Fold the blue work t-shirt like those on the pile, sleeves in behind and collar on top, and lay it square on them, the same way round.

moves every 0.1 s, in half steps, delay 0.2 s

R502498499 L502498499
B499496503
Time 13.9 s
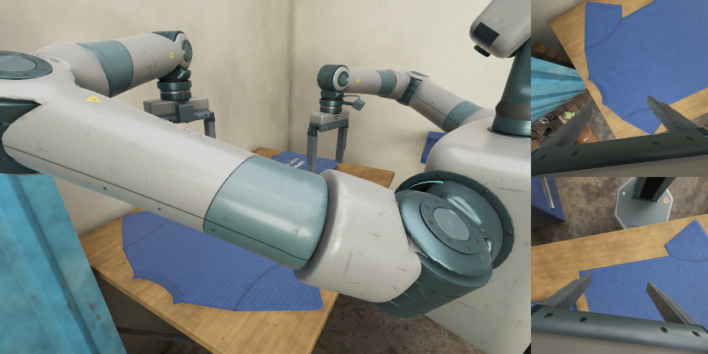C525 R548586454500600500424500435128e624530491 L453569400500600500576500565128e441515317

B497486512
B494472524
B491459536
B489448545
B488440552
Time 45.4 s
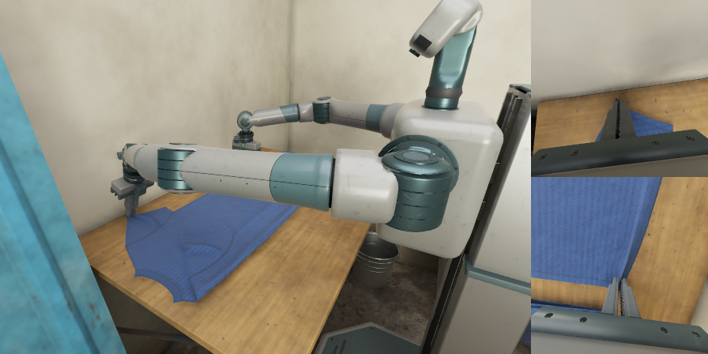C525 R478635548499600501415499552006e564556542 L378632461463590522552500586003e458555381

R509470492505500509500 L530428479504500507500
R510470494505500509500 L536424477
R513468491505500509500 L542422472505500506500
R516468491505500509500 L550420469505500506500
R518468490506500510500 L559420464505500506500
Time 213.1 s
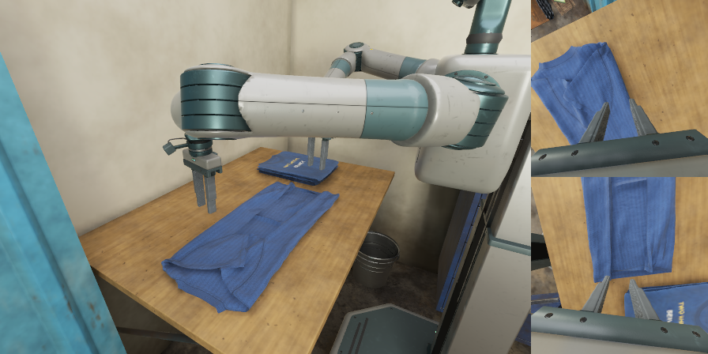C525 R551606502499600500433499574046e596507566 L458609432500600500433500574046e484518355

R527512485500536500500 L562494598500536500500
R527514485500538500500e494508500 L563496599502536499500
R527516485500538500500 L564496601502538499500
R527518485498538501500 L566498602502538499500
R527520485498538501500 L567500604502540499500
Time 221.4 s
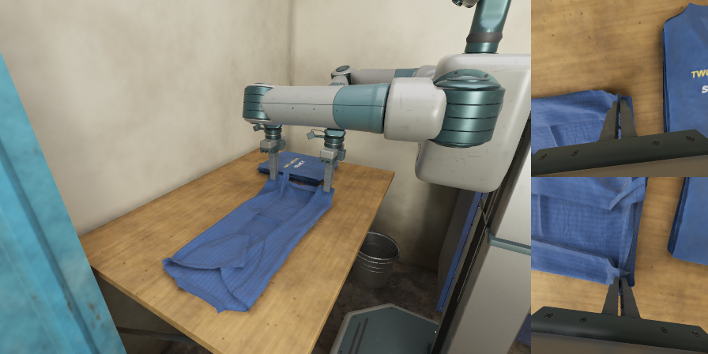C525 R558619484497600501551500586006e584526559 L508619513503600498551500586006e499530431

R475406456e470432465 L477406456
R473408451e467430460 L473406451
R469408447 L472408450
R468412445 L469410447
R467418444 L468418445
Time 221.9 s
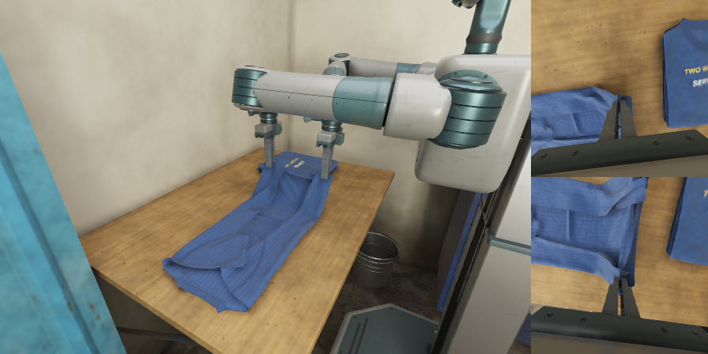C525 R552602476497600502551500586006e578513553 L503602505503600498551500586006e494520422

R466426442 L467426444499500498500
R466438440 L466436442
R466446440 L467446441
R466456440 L468454443
R468462443 L470460444e486478448
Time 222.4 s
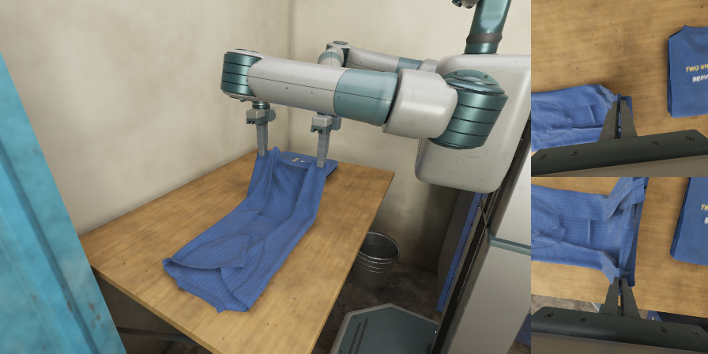C525 R546588465497600502551500586006e571504543 L496589494503600498551500586006e490512411

R469470447 L472468447e489480454
R473476454 L475474453
R482484468 L482484468
L491490481
R499496493
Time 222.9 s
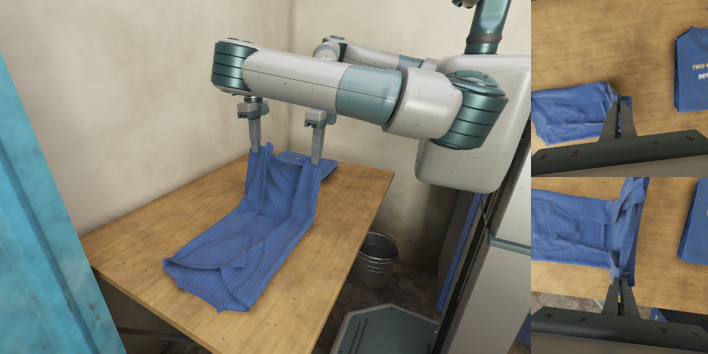C525 R540583455497600502551500586006e565501534 L491583485503600498551500586006e487508401

R502498499
L503498500
hold
hold
hold
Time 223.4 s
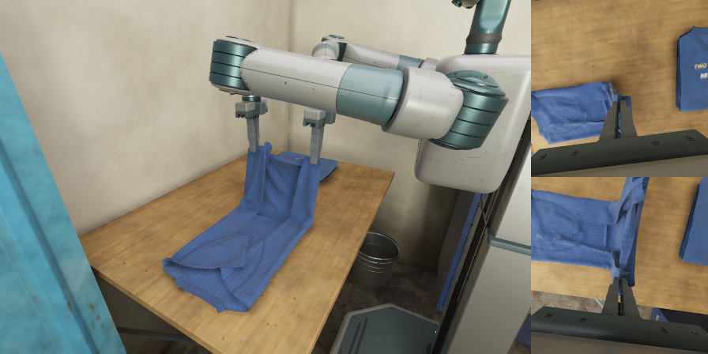C525 R539582454497600502551500586006e565500533 L490582484503600498551500586006e487508400

hold
R504500502 L504498502
hold
hold
R503498500
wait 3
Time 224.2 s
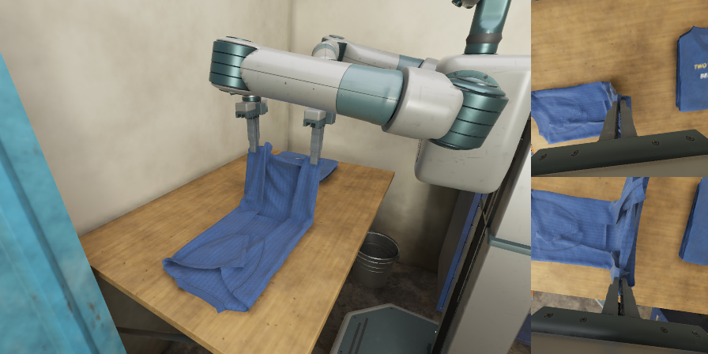C525 R539582455497600502551500586006e565500533 L490582484503600498551500586006e487508400

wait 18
B500501500
B500508500
B500521500
B500536500
B500548500
L495500488 B500558501
B500564501
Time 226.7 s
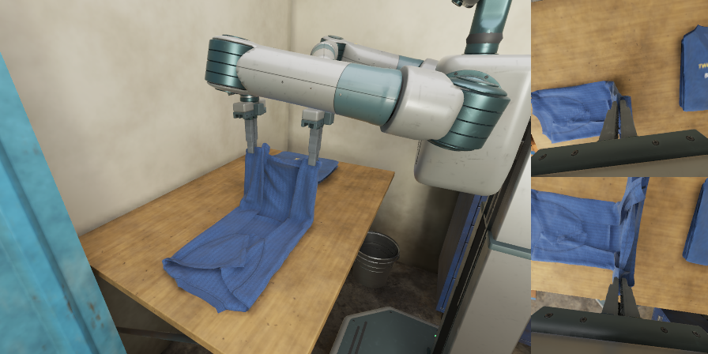C525 R535582447497600501551501586006e558500522 L486582477503600497551501586006e481508389

B500566500
B500563500
B499558500
B499550501
B500539500
